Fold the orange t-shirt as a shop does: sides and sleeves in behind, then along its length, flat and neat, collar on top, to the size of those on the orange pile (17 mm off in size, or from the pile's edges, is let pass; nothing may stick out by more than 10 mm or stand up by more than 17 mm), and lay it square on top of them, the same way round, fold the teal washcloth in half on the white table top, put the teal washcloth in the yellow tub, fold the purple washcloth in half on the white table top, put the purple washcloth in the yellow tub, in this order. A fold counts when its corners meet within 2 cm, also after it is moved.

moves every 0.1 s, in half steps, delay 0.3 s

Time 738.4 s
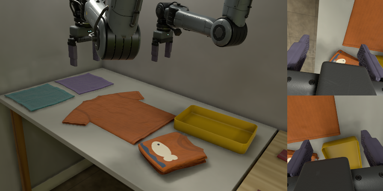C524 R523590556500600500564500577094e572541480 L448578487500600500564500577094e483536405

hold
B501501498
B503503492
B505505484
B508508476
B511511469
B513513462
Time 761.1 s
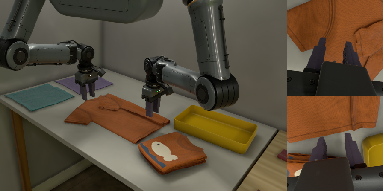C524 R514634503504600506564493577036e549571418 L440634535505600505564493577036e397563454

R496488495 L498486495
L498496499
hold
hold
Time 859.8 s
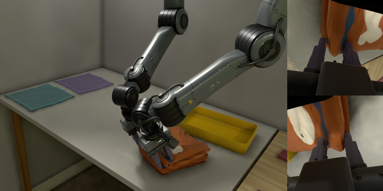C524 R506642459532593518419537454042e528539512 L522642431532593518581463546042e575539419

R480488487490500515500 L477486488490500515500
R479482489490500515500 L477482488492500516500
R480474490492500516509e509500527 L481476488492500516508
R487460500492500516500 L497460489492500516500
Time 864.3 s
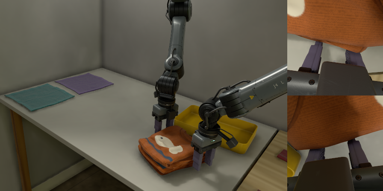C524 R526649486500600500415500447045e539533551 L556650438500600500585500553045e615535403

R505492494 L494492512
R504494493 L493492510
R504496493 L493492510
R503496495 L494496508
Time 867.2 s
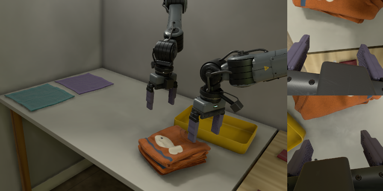C524 R520616485500600500415500447093e534526567 L551616434500600499585501553093e628529399

R500498500
hold
hold
R506502501 L504502506
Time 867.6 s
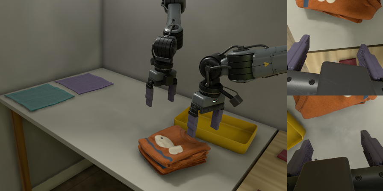C524 R520613484500600500415500447093e534526567 L551613434500600499585501553093e629529399

R514506503499500502491 L506506514499500502491
R527512505497500505500 L514510525498500504500
R538516506497500505480 L519516532497500505480
R550524508496500507500e479504496 L526524540496500507500
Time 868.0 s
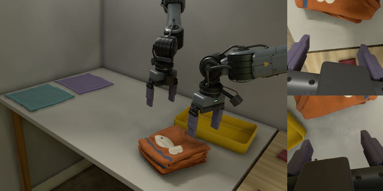C524 R520614484500600500415500447093e533526567 L551614435499600499585501553093e628529399

R556530509495500509479 L530530547496500507472
R554536509495500509500 L532536548495500509500
R547540508494500508488 L528540546495500509488
R543542504493500510500 L526542538494502508500
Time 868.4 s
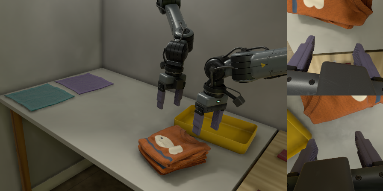C524 R530618485495600497415494447066e528527567 L556618442495600497584506553067e622528389

R538544504495500509496 L524544537495502509496
R530548502496500507500 L519548530496500507500
R525550499 L513548522
R518546500 L509544518
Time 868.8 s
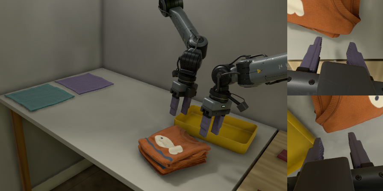C524 R540627487487599493416486448045e529528564 L562627452488599492584514552045e609531387

R512538499 L505540512500500500500
R507528499 L504530509
R504516500 L504516506
R500508500 L500506500
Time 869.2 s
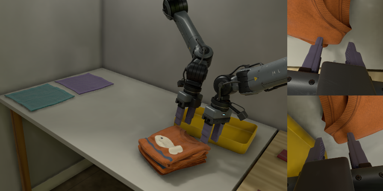C524 R545639487485598491416483448045e534531558 L564638456486599491583517552045e606535395

L498502499
hold
hold
hold
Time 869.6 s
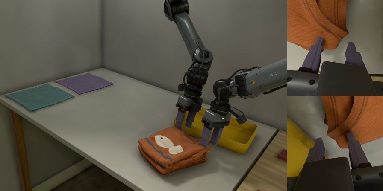C524 R545641487485599491416483448045e535531557 L565641457486599491584517552045e606535397

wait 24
R500510500 L500510500
R500518500 L502520501
R500520500 L502522501
R501520498 L501518503
R500518500 L499516502
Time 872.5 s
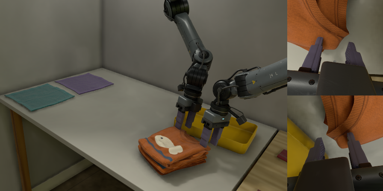C524 R545642487485599491416483448045e535532556 L565642457486599491584517552045e606536398

R500514500 L501514498
R500510500 L500510500
R500506500 L500506500
hold
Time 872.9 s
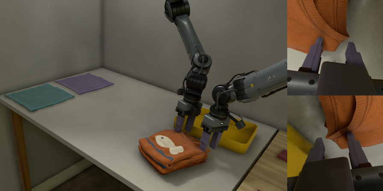C524 R545647487485599492416483448045e536533553 L565646457486599491584517552045e605537400

hold
hold
hold
R500502500 L500502500
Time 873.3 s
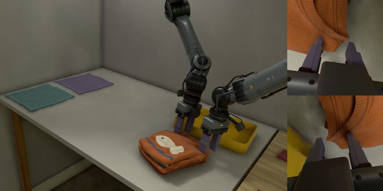C524 R545648487485599491416483448045e536533553 L565647457486599491584517552045e605537401

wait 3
R500502500
L498502499
R498502499
hold
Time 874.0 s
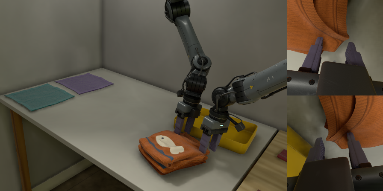C524 R545648487485599491416483448045e536533553 L565648457486599491584517552045e605537401

R500502500
hold
hold
hold
hold
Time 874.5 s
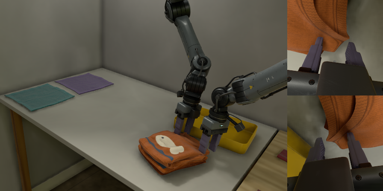C524 R545648487485599491416483448045e536533553 L565648457486599491584517552045e605537401

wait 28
R500502500 L500502500
hold
R500502500
R500502500 L500502500
R498504499
hold
L500502500
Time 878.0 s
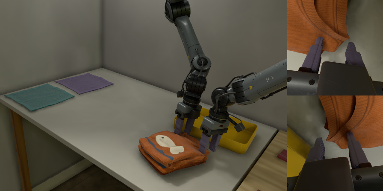C524 R545649487485599491416483448045e536533552 L565648457486599491584517552045e605537401

hold
hold
R500502500
hold
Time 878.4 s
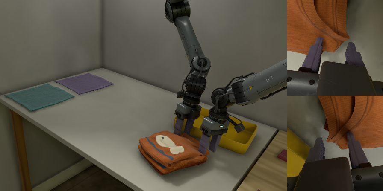C524 R545649487485599491416483448045e536533552 L565648457486599491584517552045e605537401

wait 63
R500500500500500500494 L500500500500500500494
R496500498 L496500498
R493498496497500501489 L494498495499502502489
R491496495 L492498494
R495498497500500500483 L493498496500500500492
R496498495 L495498497
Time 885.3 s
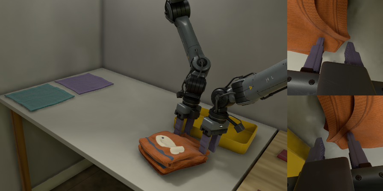C524 R544649486485598490416482448045e536533552 L564648457485598491584518552034e604537401

R496498495500500500493 L496498495500500500495
R496498495 L495498497
R495496497500500500495 L495498497500500500495
R493496496 L495498497
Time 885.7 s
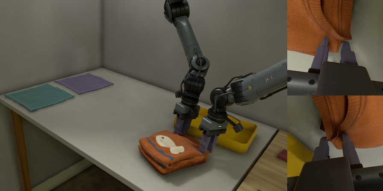C524 R543648485485598490416482448021e535533552 L563648456485598491584518552021e604537400

R495498497500500500494 L495498497500500500494
R496498495 L495498497
R495498497500500500497 L496498495500500500496
R495498497 L496498495
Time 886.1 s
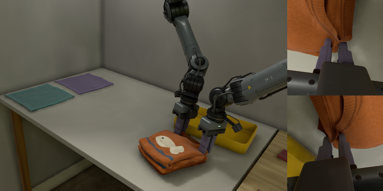C524 R542648485485598490416482448010e535533553 L561647455485598491584518552011e604537400

R496498498
R498498499
L500500500
hold
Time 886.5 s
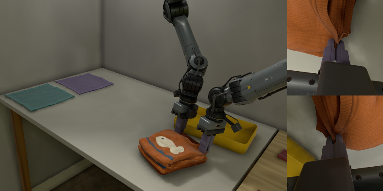C524 R541647484485598490416482448004e534533553 L560647454485598491584518552006e604536399

R500500500500500500495
hold
hold
hold
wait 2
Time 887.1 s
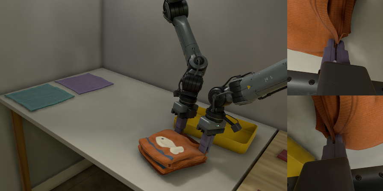C524 R541647484485598490416482448002e534533553 L560647454485598491584518552006e604536399

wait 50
R498498499 L500496500
R498492499 L498492499
R498486499 L496486498
R496480498 L495480497
R494472495 L494472495
R492464494 L492466494
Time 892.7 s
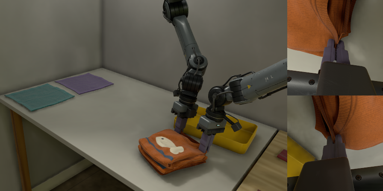C524 R541646484485598490416482448002e534533553 L560646454485598491584518552006e604536399

R489460495 L490460493500500500495
R488458494 L488458494
R487456491 L484456492
R485458490 L483458489
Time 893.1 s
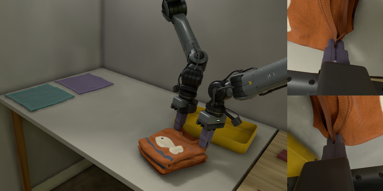C524 R540640483485598490416482448002e533532556 L559640453485598491584518552005e605535395

R481458488501500498500 L481458488501500498500
R480458487 L480458487502500496500
R476460485502500496500 L476460485502500496500
R476460485504500497500 L476462485502500496500
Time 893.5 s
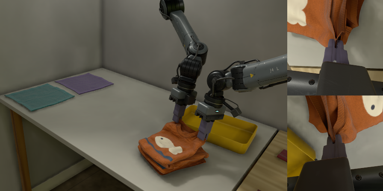C524 R536629481485598490416482448002e529531560 L555629451485598491584517552003e606533389

R472462484504500497500 L474464485502500496500
R472466484503500495500 L472464484502500496500
R471468483503500495500 L471466483503500495500
R472468481502500496500 L470470480503500495500
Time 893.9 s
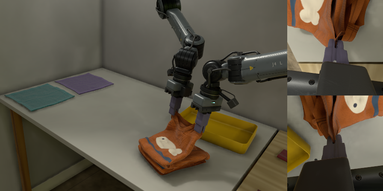C524 R532621478487599492416485448002e526531560 L551621449487599493584515552003e608531387

R468470479502500496500 L468470479502498496500
R468472479505500496500 L465470480502500496500
R464474477505500496500 L464474479502500496500
R464476477502500496500 L463478476502500496500
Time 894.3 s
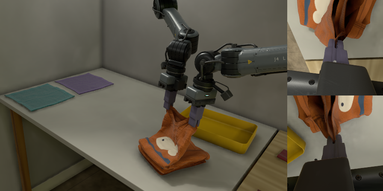C524 R525613475491599494416489448002e523531560 L544614445491599495585510552003e614531390

R464480479502500496500 L463482476503500495500
R464484479503500495500 L463486476503500495500
R463488476503500495500 L461488476502500496500
R464490475502500496500 L462488474502500496500
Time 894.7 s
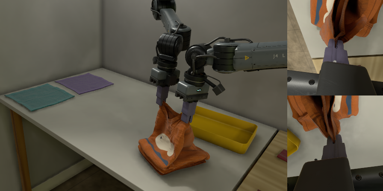C524 R518608470494600496415493447002e522533557 L536608440494600496585507552003e618533400

R463492476501500498500 L464490477502500496500
R465494480502500496500 L467494481502500496500
R472496484 L473496482
R480498487503500499500 L478498486501500498500
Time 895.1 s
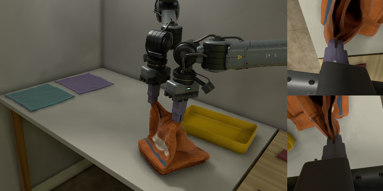C524 R510605465498600498415497447002e525535552 L528605434497600499585503552003e616536412

R487500491 L487500491
R491500495 L491500495
R496500498 L496500498
hold
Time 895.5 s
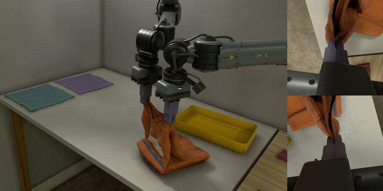C524 R503604461499600499415499447002e526537546 L522604431500600500585501552003e611538418

hold
hold
hold
hold
